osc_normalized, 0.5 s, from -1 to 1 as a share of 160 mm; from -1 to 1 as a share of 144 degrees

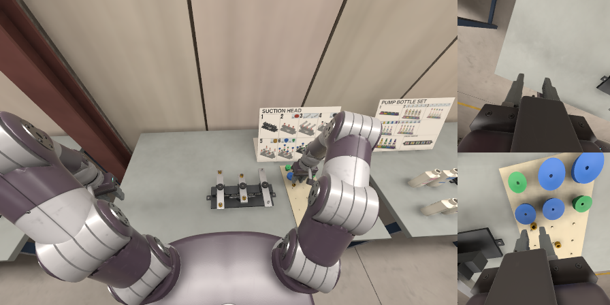R 408 -359 63, -1 1 -100, 0 -100 -1, 24. L 297 413 189, -1 0 -100, 30 -96 0, 40. Base. Camera 18 -5 783, 63 -3 -78, -5 -100 0

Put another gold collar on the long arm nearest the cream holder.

[0.000, -0.004, -0.027, 0.000, 0.000, 0.000, 0.49, 0.000, 0.000, 0.000, 0.000, 0.000, 0.000, 0.14, 0.000, 0.000, 0.000]
